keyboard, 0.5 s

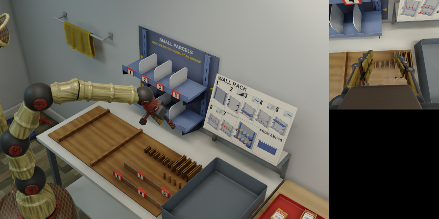R 19 1142 1414, 36 84 41, 75 0 -66, 61. Camera 1425, 0 60 80, 100 -1 0

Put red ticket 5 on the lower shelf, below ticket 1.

> a6 f64 s91
